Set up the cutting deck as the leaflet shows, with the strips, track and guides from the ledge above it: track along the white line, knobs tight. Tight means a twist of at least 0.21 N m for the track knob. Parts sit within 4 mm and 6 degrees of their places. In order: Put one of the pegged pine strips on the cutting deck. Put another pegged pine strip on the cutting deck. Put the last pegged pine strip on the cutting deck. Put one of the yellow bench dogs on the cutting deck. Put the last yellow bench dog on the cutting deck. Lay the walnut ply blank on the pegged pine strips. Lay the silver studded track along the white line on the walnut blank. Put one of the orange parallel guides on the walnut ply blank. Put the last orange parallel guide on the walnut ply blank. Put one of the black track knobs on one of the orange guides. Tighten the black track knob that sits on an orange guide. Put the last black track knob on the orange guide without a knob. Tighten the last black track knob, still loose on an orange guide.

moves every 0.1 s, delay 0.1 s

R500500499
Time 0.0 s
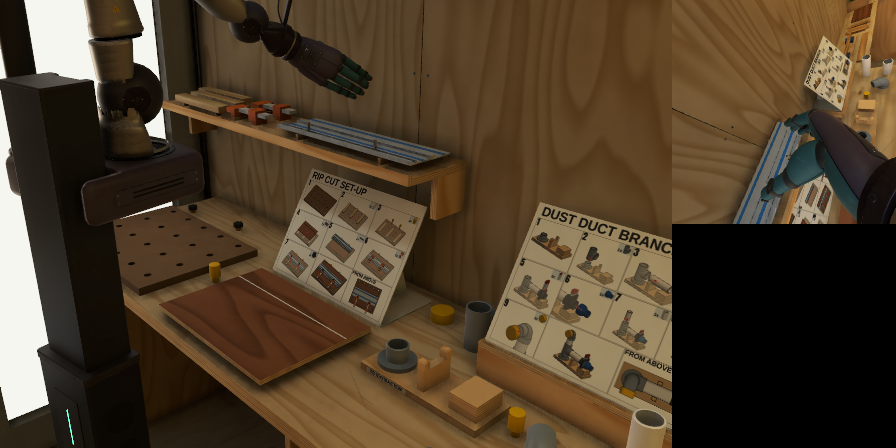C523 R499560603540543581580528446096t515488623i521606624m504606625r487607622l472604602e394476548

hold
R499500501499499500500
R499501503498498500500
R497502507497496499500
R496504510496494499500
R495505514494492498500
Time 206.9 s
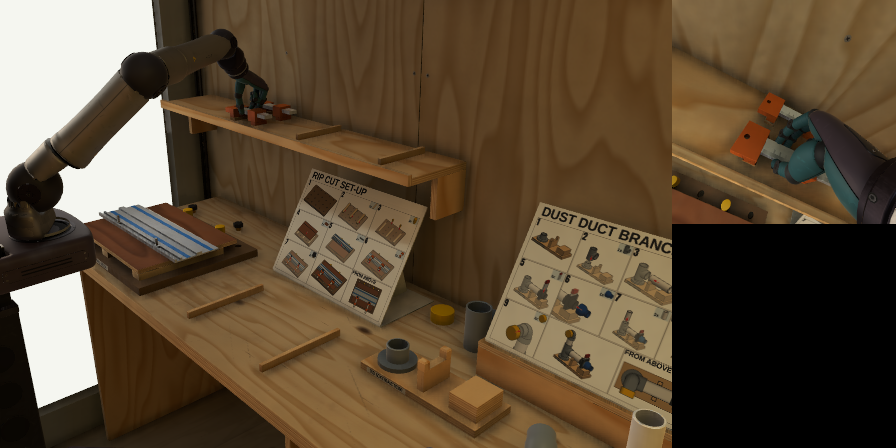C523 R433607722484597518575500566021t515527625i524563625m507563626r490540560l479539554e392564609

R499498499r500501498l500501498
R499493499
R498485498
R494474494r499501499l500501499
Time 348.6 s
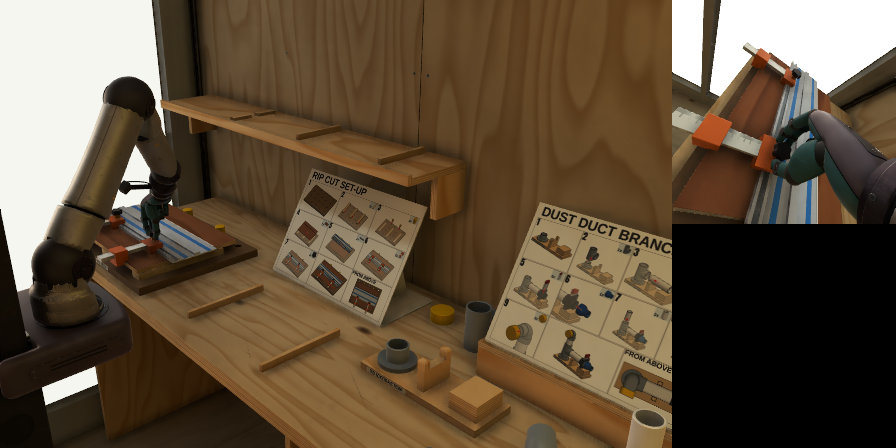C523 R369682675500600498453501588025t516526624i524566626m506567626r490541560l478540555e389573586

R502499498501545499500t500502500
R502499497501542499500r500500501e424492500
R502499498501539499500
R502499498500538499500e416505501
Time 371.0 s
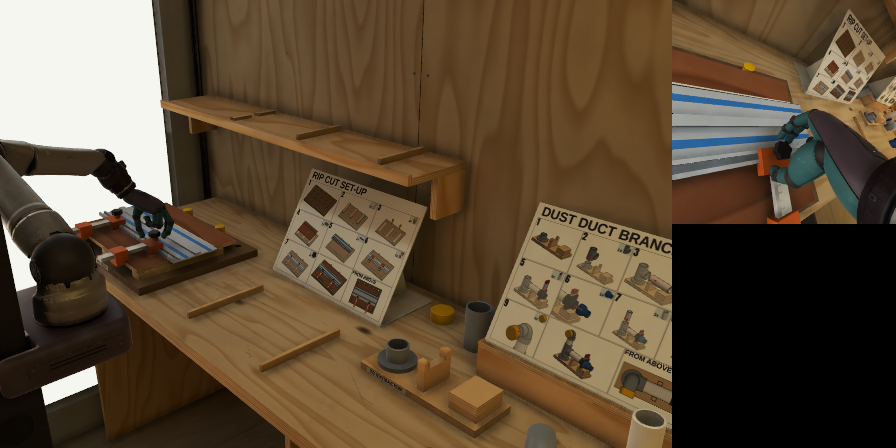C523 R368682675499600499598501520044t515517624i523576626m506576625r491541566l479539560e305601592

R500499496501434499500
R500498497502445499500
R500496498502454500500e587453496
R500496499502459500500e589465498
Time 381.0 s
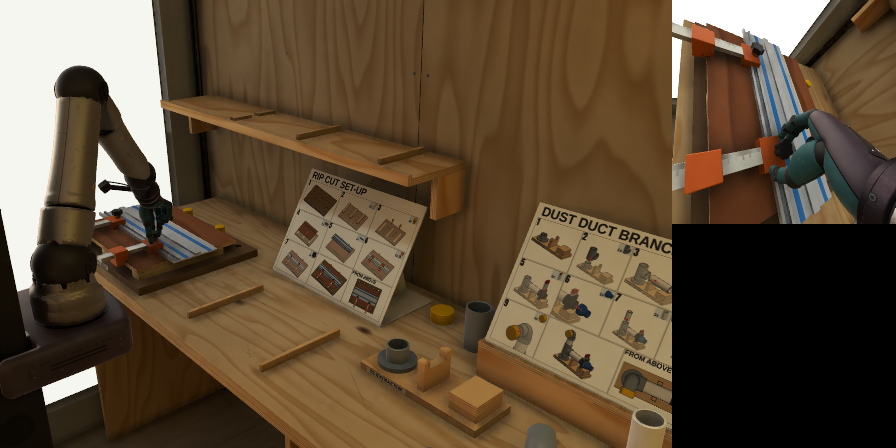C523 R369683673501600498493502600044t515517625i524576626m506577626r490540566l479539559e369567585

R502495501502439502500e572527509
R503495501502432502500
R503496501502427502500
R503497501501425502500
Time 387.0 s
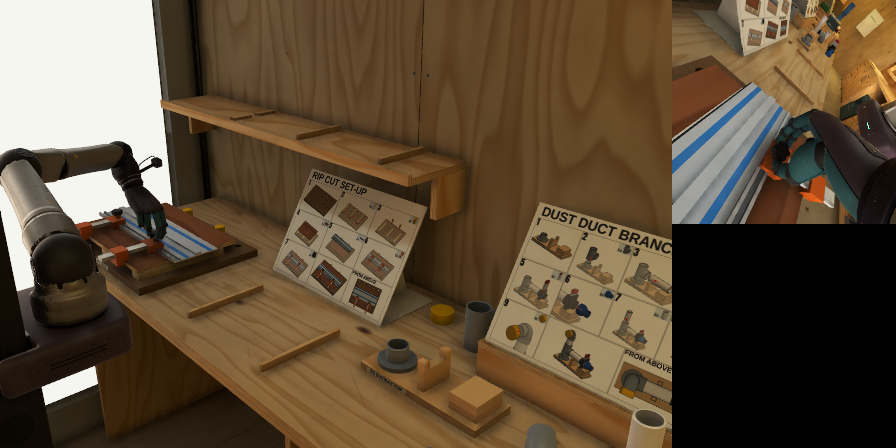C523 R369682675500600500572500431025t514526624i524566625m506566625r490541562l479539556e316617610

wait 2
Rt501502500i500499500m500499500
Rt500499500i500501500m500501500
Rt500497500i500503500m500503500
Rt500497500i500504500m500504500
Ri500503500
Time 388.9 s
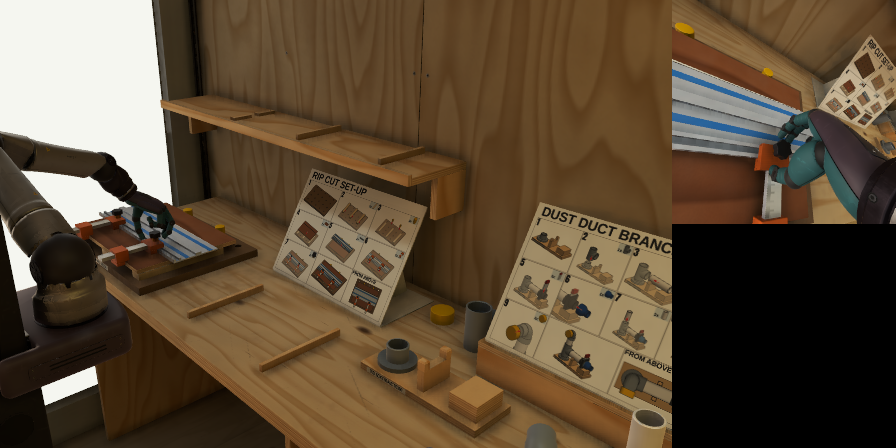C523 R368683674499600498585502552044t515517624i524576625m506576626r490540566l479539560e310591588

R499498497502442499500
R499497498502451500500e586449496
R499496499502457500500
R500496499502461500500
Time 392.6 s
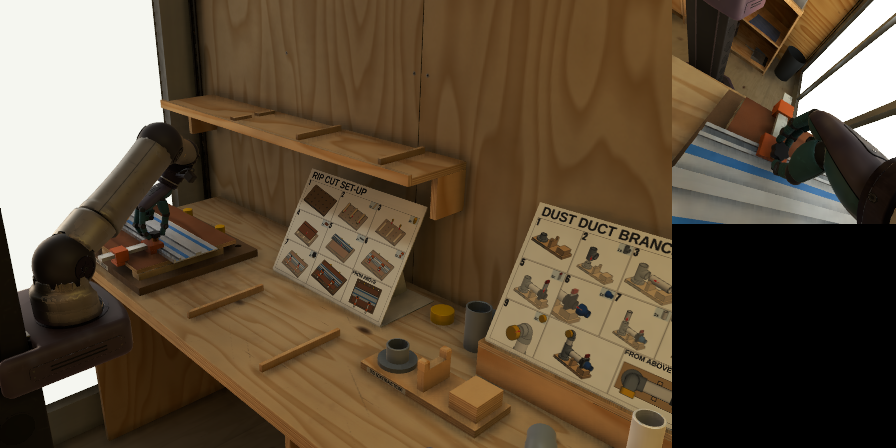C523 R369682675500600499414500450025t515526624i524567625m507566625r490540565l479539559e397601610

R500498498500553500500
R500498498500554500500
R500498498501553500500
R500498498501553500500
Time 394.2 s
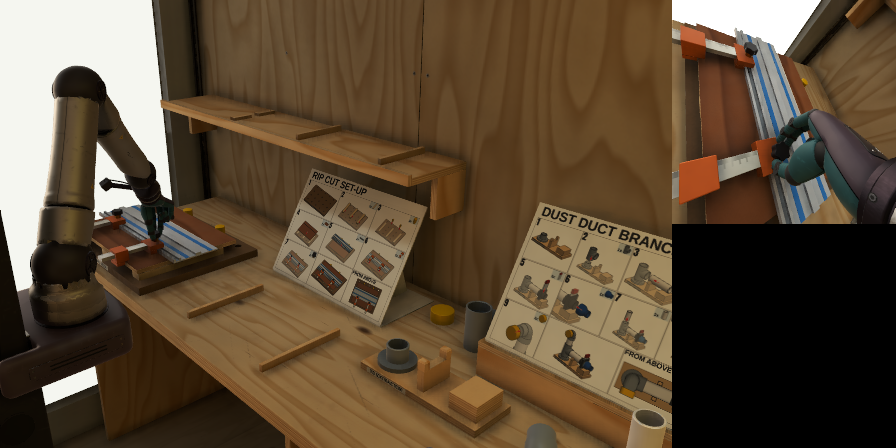C523 R370682675500600499507501600025t515526624i524567625m507566625r490541562l479540556e362567586

R499500498500541499500e405526500
R499499498500545499500
R499498498500549498500
R499497499500551498500
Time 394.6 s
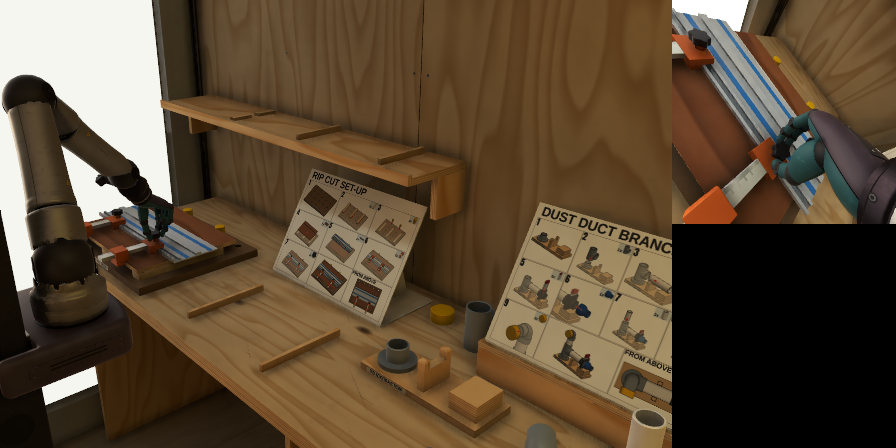C523 R370683675499600499548502588025t515526624i524568625m507566625r490541562l479540556e335573587

R498497499500553498500
R498497500500553498500
R498498500500554498500
R498498500500554498500
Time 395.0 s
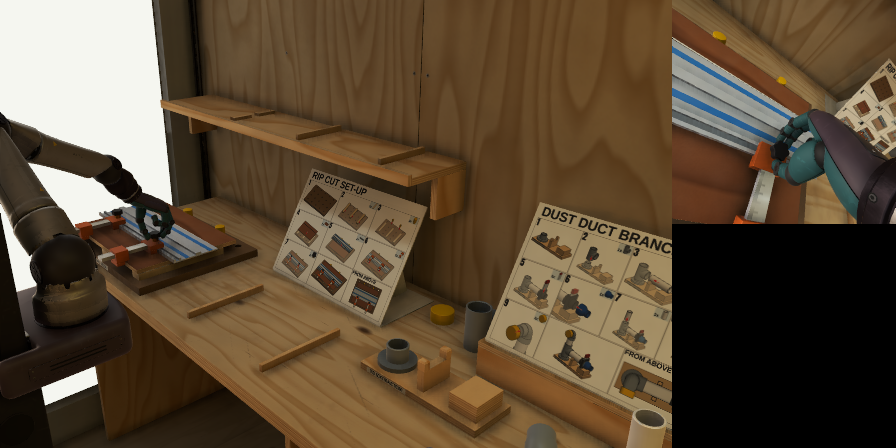C523 R370682674499600499591501542025t514526624i524567625m507565625r490541562l479540556e307596590

R498498500500554499500t503503500
R499499500500553499500
R500499499499553499500
R499500499499551500500e521534538
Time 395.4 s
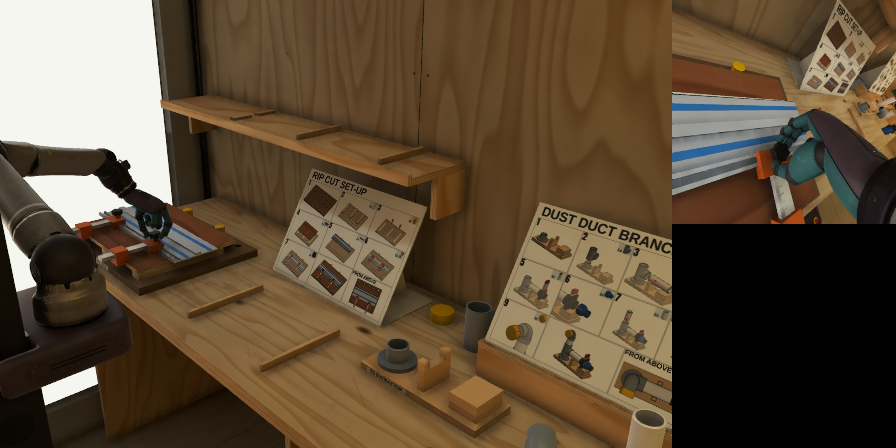C523 R369682675500600501600500493026t515525624i523567625m507566625r490541562l479540556e305607596

R500499498499537500500
R500500498499522500500
R499499498
hold
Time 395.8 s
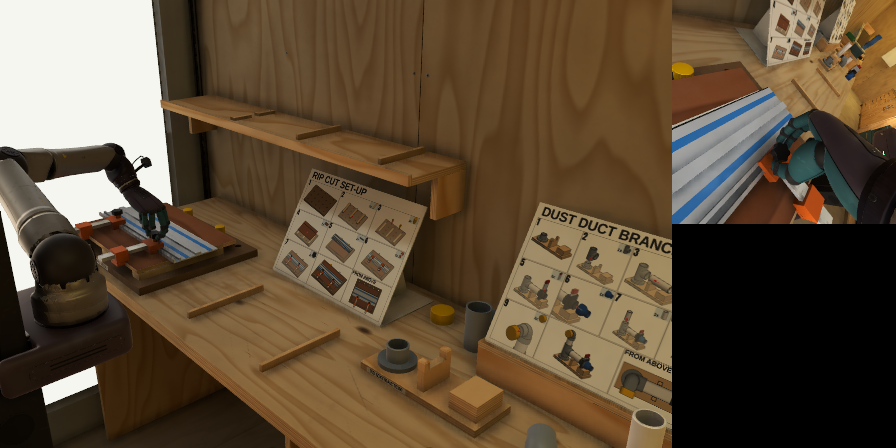C523 R369682675500600500587500450026t515525624i523566625m507566625r490541562l479540556e310615605

hold
hold
hold
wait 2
R499500499
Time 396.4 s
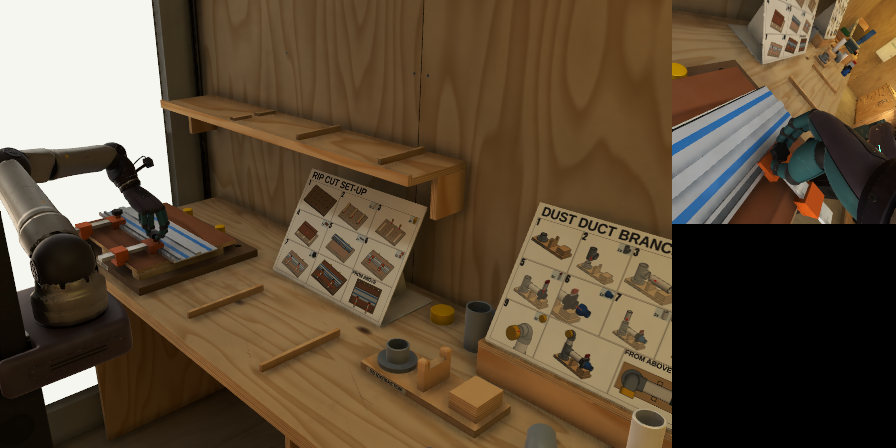C523 R369682675500600500585500448025t516526624i523567625m507566625r490541562l479540555e311615606

Rt500504499
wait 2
Rt500501500i500499500m500499500
Rt500499500i500499500m500499500
Rt500497500i500502500m500502500
Rt500496500i500503500m500503500
hold
Rt500499500
R500499499500487500500t500495500i500506500m500508500r500500502l500500502
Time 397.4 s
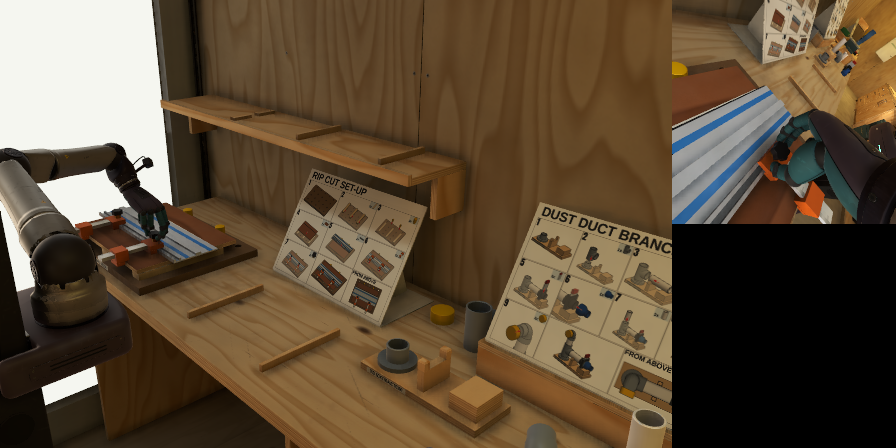C523 R369682675500600500585500448032t515522624i524570625m507569626r490541562l479540555e311615606

R498499499500465500500i500506500
R497499499500443500500r500500502
R497498497500430500500r500500502l500500502
R499498496501424500500
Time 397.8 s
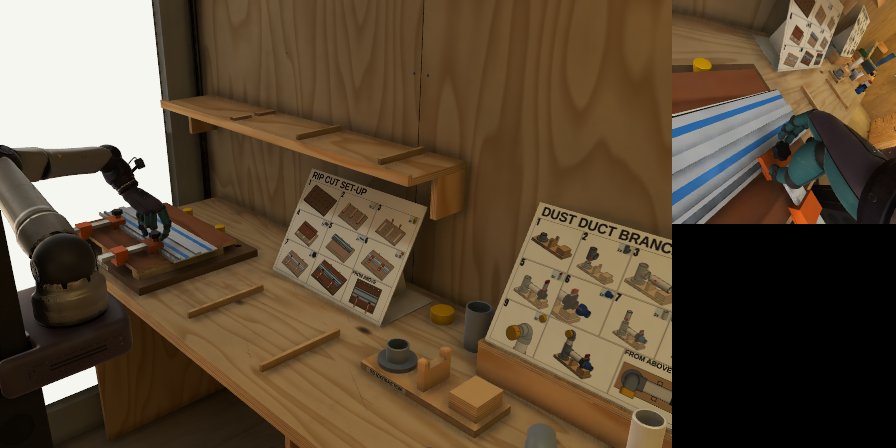C523 R368682675499600499598501483043t515518624i524576625m507576626r490541564l479540557e305607597

R500498496501422500500
R501499496501426499500r500499501l500499501
R500499496501432499500
R500499497502438499500
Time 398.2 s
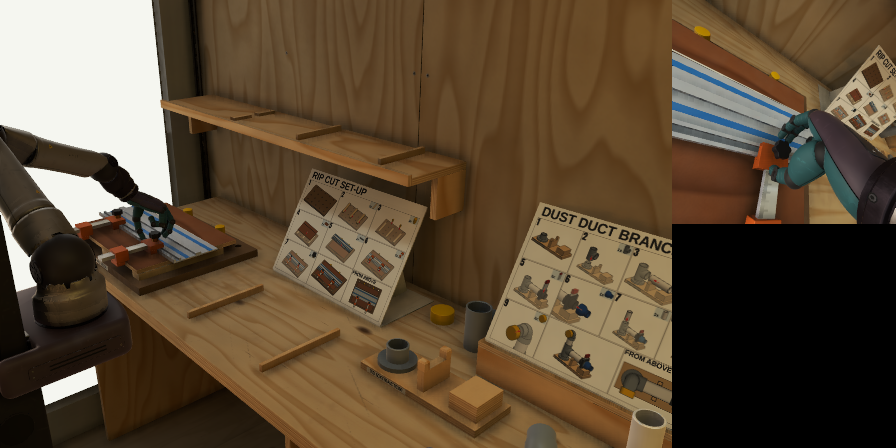C523 R369682674499600498585502552044t515517624i524576625m507577626r490541565l478540559e311590588

R500497498502446500500e597446497
R500496499502454500500
R501495500502460500500e589473498
R501495500502464500500e587483498
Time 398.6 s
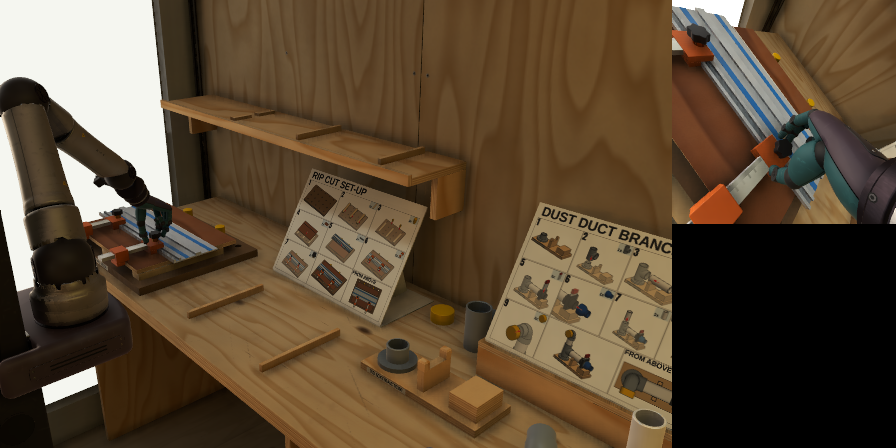C523 R369683674500600498534502594044t515517624i524576625m507577626r490540566l478539560e345570586

R502495500502464501500e586490497
R502495500502463501500e583497497
R502495500502462501500e577503498
R502495500501461501500
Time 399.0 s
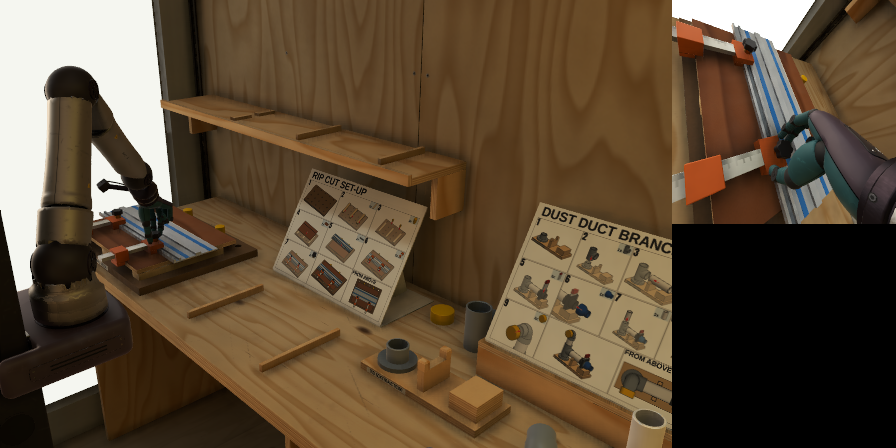C523 R369683674501600498501502600044t515517624i524576625m507577626r490540566l478539560e364567586

R501496500501456501500
R502497501501445501500
R502497501501434502500
R503497502501427502500e552542526
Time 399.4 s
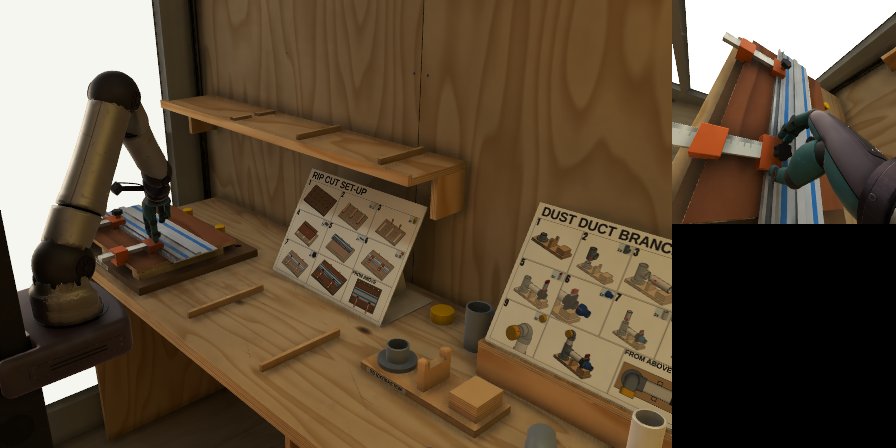C523 R369682674501600498456502590044t515517624i524576625m507577626r490540566l478539560e385571586

R503497501501424502500t500502500i500499500m500498499
R501498500500422502500t500504500i500498500m500497499r500501498l501500498
R500499499500431501500t500502500i500499500m500499500r500501500l501500500
R501500499499452501500t500503500i500498500m500498500r500500499l501500499
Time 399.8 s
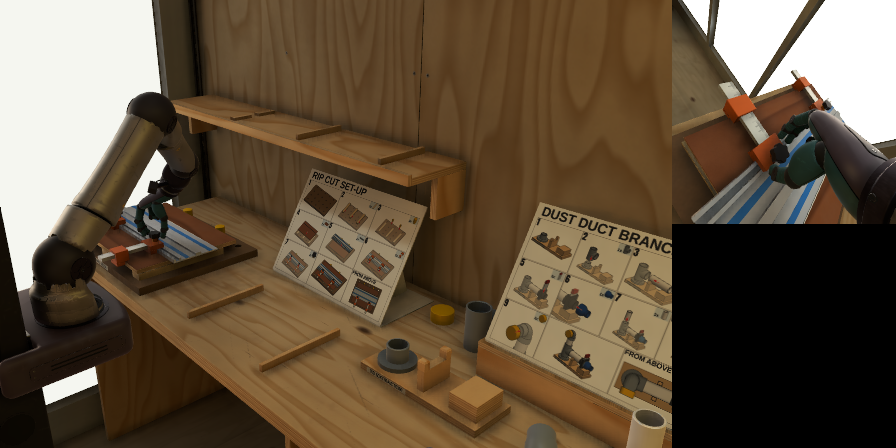C523 R369682675501600500405501530041t515519624i524575625m507575625r490540566l478539559e399584595

Rt500499500i500499500m500500501r500500501l500500501
Ri500499500
R501499498500497500500i500501500
hold
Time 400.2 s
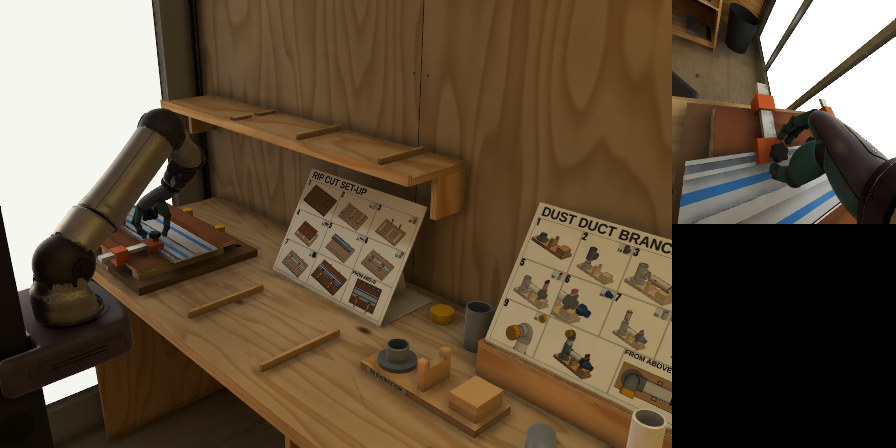C523 R369682675500600499401500489040t515519624i524574625m507574626r490540566l479539559e400593602

R500499499m500500499
hold
R501499498
Rt500509500i500490500m500490500
Rt500512500i500488500m500489500
Rt500512500i500488500m500488500
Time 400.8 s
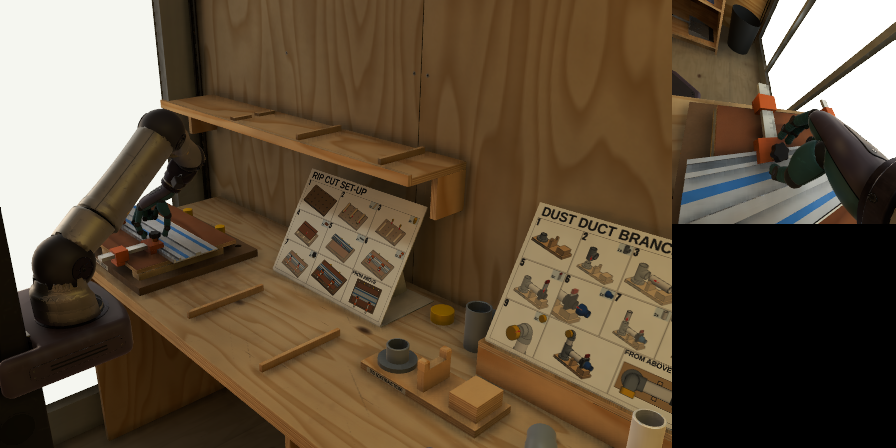C523 R369682675500600500401500489037t515520624i524573626m507573625r490540566l479539559e400593602

Rt500499500m499500500
Rt501509497i499495498m499496498r500500499
Rt502523492i498490496m499490495r500500497l500500498
Rt503530489i498487495m500487494l501500497
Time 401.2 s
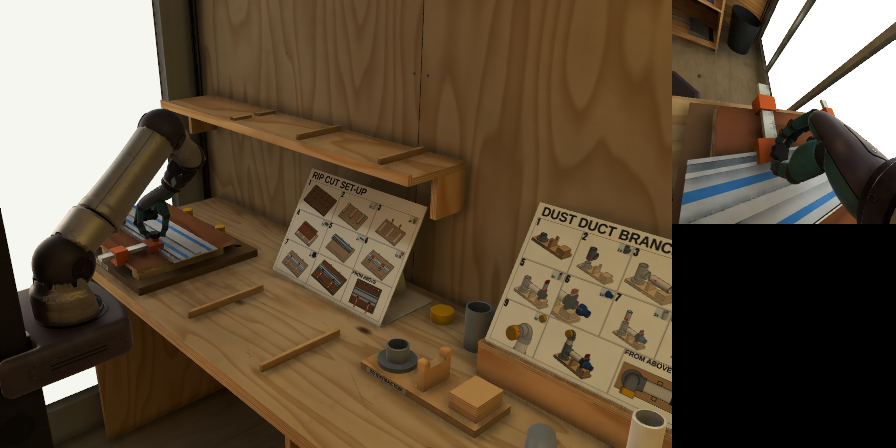C523 R369682675500600500401500489025t515525625i524565626m506566625r490540566l479539559e400593602

Rt502523492i498489496m500490496r500500497
R500499498500503500500t502523492i498487496m500489496r500500497l501501497
R500499498500510500500t502524492m500488496r500500497
R500499497500517500500r500500497l500500498
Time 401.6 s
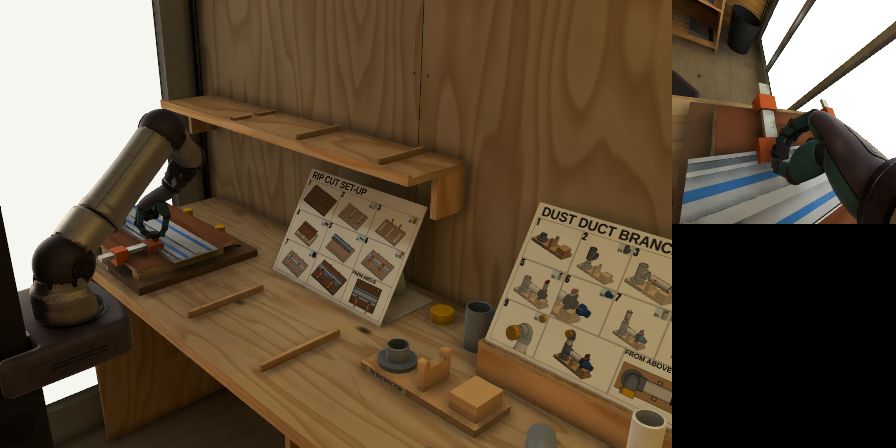C523 R369682675500600500401500489022t515528624i524565625m506565625r490540562l479539556e400593602

R500499496500522500500t502525491m499487495r500500497l500500498
R500499496500525500500t503526491i497486496l500500498
R501499496500526500500t505529489i497485495m499485494r500501498l500501498
R501499496500523500500t506531488i497484494m500484493l500501498
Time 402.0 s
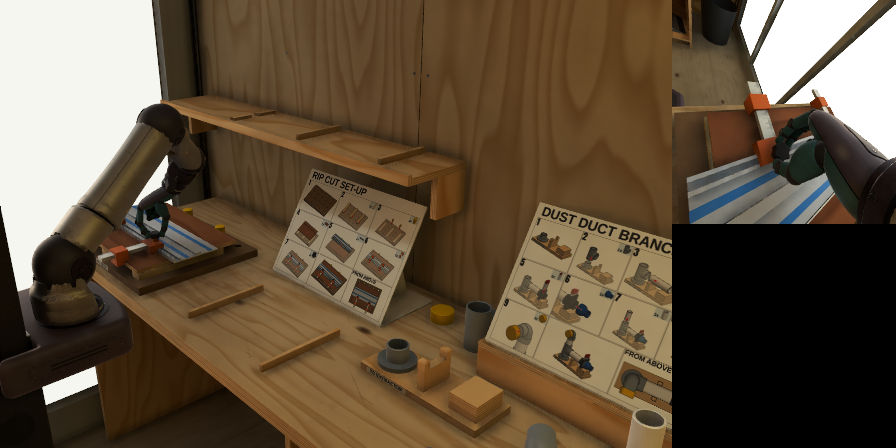C523 R369682674500600499400500510022t513528624i524564625m506566625r490540559l479540553e401589598

R501499496500516500500r499501498
Rt507530488r499501499l500501499
hold
hold
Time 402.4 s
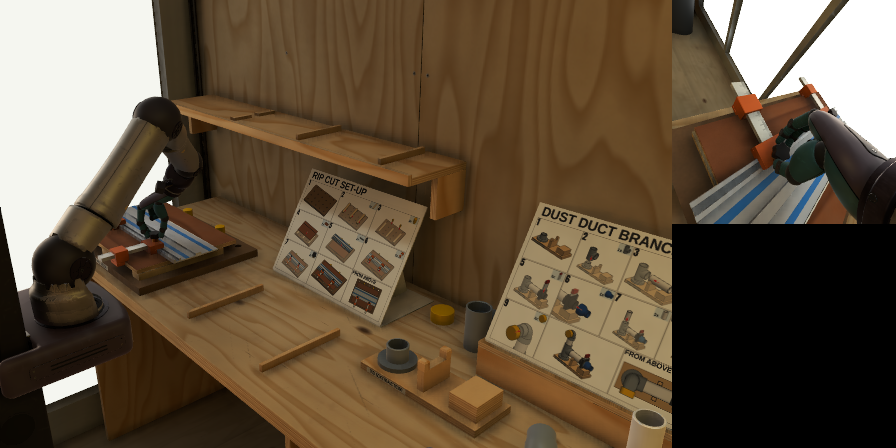C523 R369682674500600499404500530022t513528624i524564625m506566625r490541557l478541551e401585594

Rt507529489i498485495m499485494r500502499
hold
hold
hold
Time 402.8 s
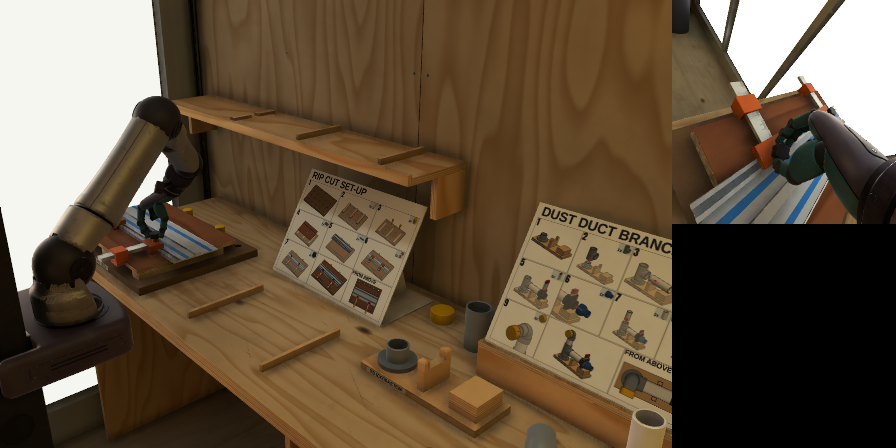C523 R370682674500600500405500531021t514528624i525564625m506566625r490543556l478542551e401584594

Rt506528490
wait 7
Rt507527490
hold
hold
Rt504517495i498491497m500491497
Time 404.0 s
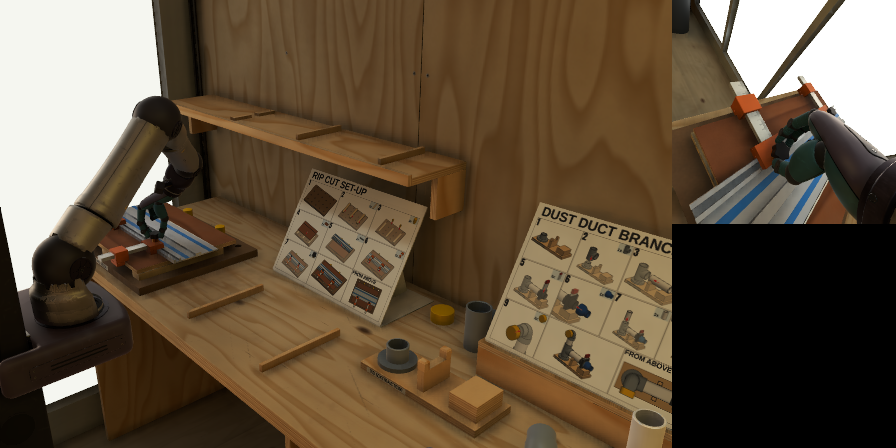C523 R370682674500600500405500531022t515528624i525564625m506565625r490543556l478542551e401584594

Rt500503500i500498500m500499500
Rt499498500i500502500m500502500
Rt500497500i500504500m500504500
Rt500493499i500508499m500507499r500499501l500499501
Ri499508500m500507500r500500503l500500503
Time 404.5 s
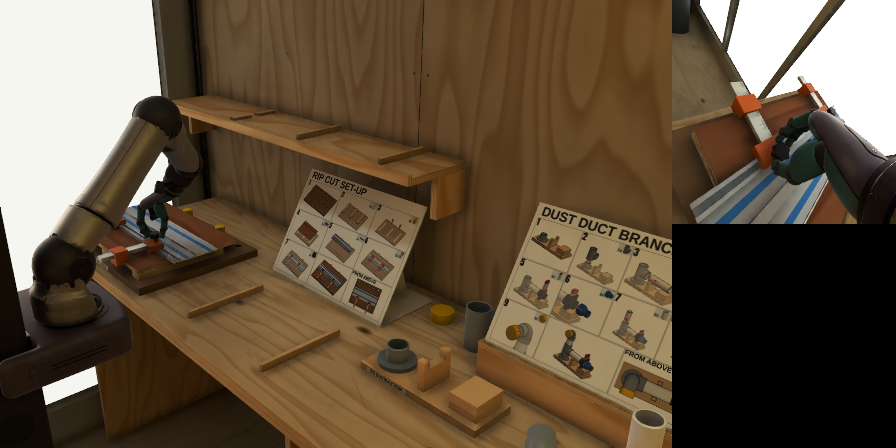C523 R370682674500600500405500531027t514526624i525567626m506568625r490543556l478542551e401584594

Rt500496500i499504500r500499505l500499503
Rm501500500r500497505l501497504
Rr500498505l501498505
Rr500499504l500500503
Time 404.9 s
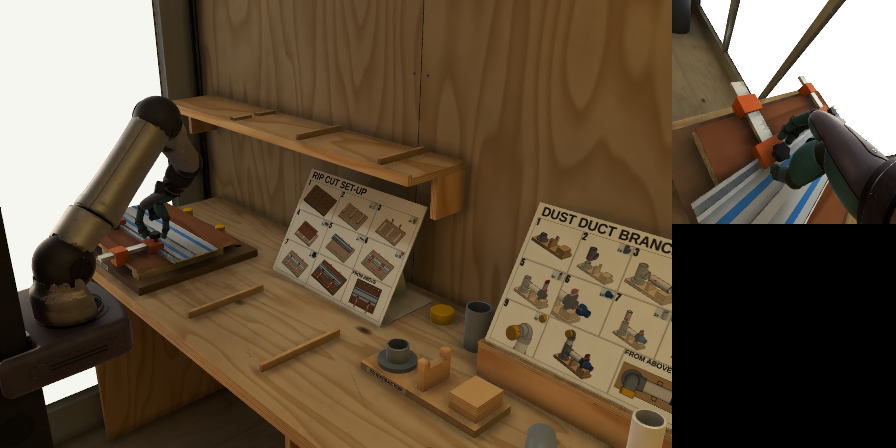C523 R370682674500600499405500530039t514520624i524573625m506574625r490542561l478540555e401584594

Rt501501500l500501503
Rr500500502l500500502
Rr500500502
hold
hold
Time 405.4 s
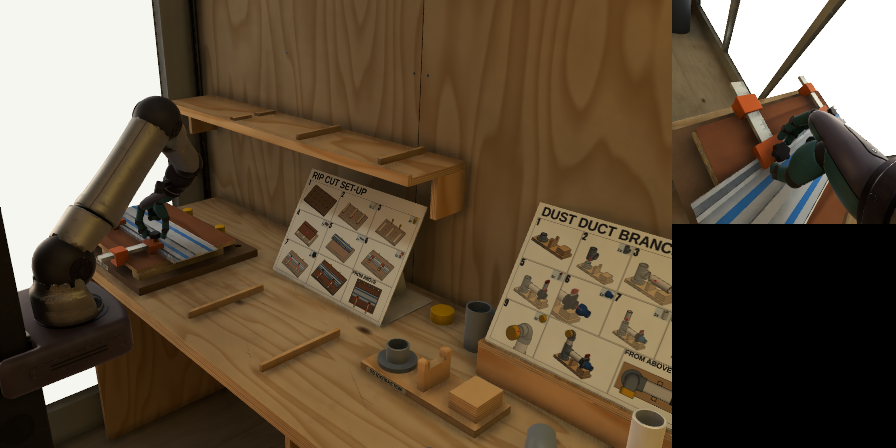C523 R370682674500600499405500530037t515521624i524573625m507573625r490540566l478539560e401584594

R499499500501500500500
Rt500505500i500494500m500494500
R498499500t500511500i500488500m500488500
R499500500t500511500i500488500m500489500
Rt500505500i500494500m500498500
R500500499t500506498m499497498
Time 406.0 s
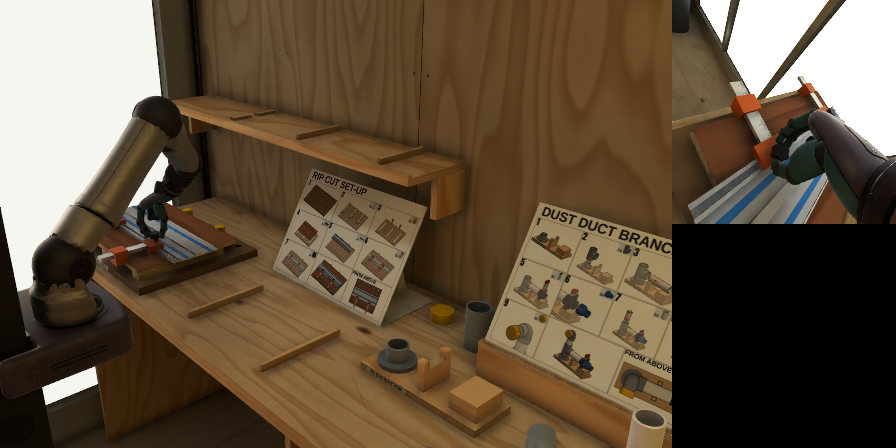C523 R369682674500600500405500530024t515525625i524564626m507565626r490540566l478539560e401584594

Rt502519494i498492497m499492496r500500497l501500498
Rt503530489i497486495m499486494
Rt503528490r500500497l501501497
R500499499500501500500t503531488i497485494m499486494r500500497
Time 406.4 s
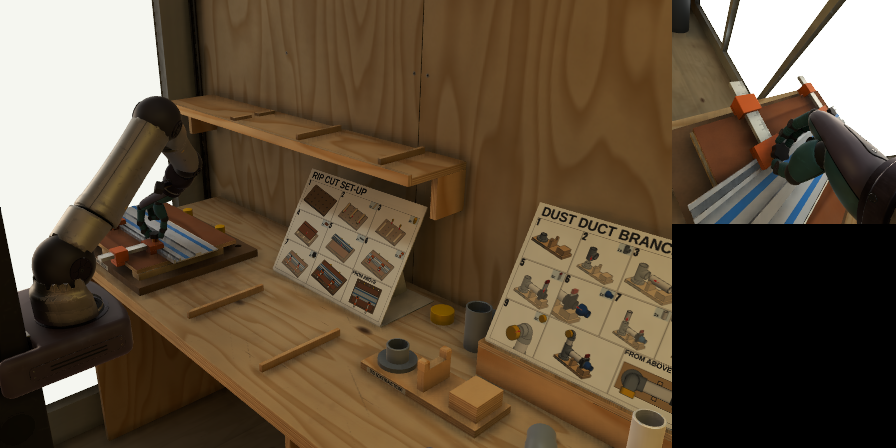C523 R369682674500600500405500530022t515527624i524564626m506564625r490540564l479539558e401584594

R500499499500508500500t503532487i497484494r500500497l501500498
R500499499500515500500r500500497l500500498e492489493
R499499498500521500500t503531488i498484494r500500497l500500498
R499499498500524500500t502527490i498486495m500488495l500500498
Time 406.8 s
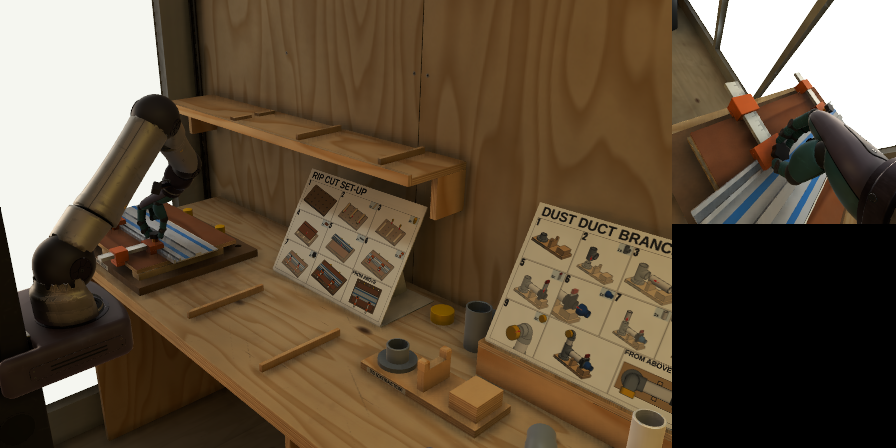C523 R369682674500600500408500539021t515528624i523564626m505564625r490540560l479540555e400583593

R499499498501525500500t502524492i498487496m501489496r500501497l500501498
R499499498501525500500t503527490i498487495m500488495l500501498
R499499498500518500500t504528490i498486495m500487495l500501498
hold
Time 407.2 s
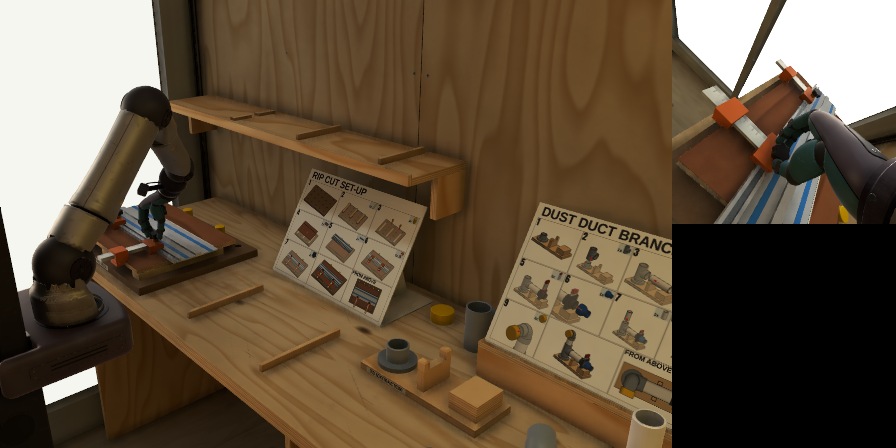C523 R369682674500600500421500562022t514527624i524564625m506565625r490541557l478541552e397578589

R500499498500504500500t504527490i498487495r500501499l500501499
hold
hold
Rm500487495r499501499
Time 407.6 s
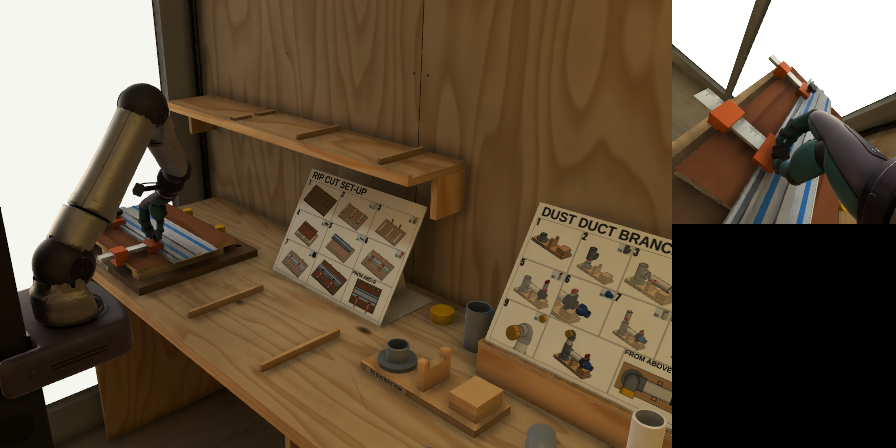C523 R369682674500600500425500566022t514527624i524564625m506565625r490543556l478542551e395577588

hold
hold
hold
hold
hold
hold
Rt505527490
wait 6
Rt503514496i499493498m500493497
Rt499500500i500499500m500499500
Rt500498500i500502500m500502500
Rt500496500i500504500m500504500
Rt501494500i500508500m500508500r500499502l500499501
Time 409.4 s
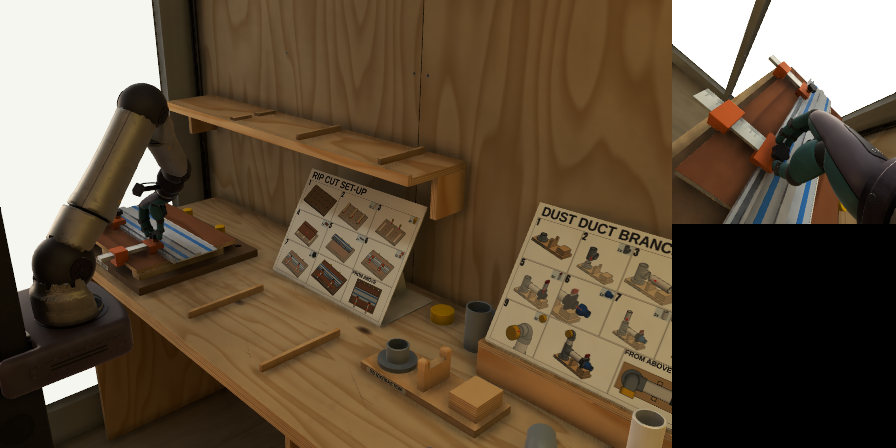C523 R369682674500600500425500566026t513525624i525565625m506567625r490543556l478542551e395577588

R500499499i499507500m500507500r501497503l500500503
Rt501497500m500504500r500498506l500499504
Rt501500500m500500499r500499504l501497504
Rm500499500l501498505
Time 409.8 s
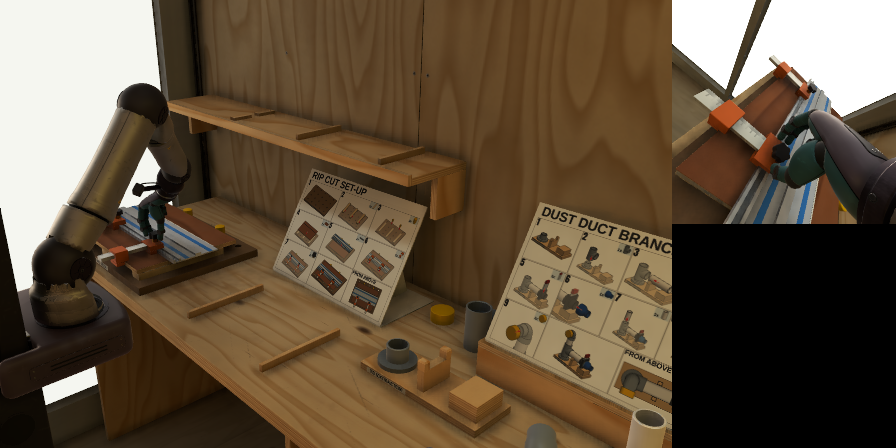C523 R369682674500600500425500566038t514520624i524573625m506574625r490540560l478541554e395577588

Rr500500502
Rr500500502
Rr500500502l500500502
Rr500500502
Rr500500502
Rr500500502
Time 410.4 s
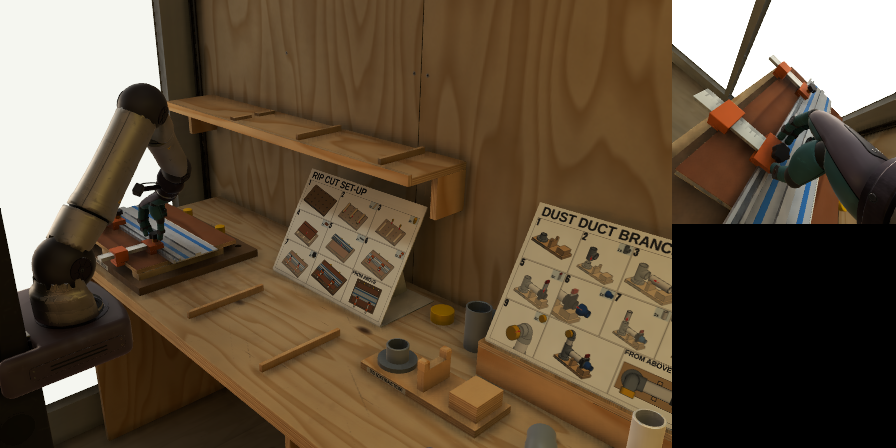C523 R369682674500600500425500566037t515521624i524573625m506573625r490540565l478539560e395577588

R500500499
R500501500
R501501501t500504500i500495500m500495500
hold
Rt500504500i500495500m500495500
